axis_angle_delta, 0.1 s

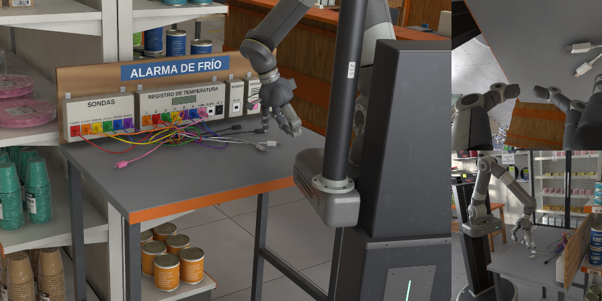R 455 84 85, -8 -40 -91, 98 11 -14, 22, tips 0 -24 158, 30 125 157, 0 21 160, -30 125 157. Camera -1175 636 687, 91 -20 -36, -20 -98 4

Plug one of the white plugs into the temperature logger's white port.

position: 2.5 1.7 0.5; rotation: -0.10 -0.11 -0.99 18.4; gripper: 2.2; thumb: 0.0 0.0 0.0; index: 0.0 0.0 0.0; middle: 0.0 0.0 0.0; ring: 0.0 0.1 0.0
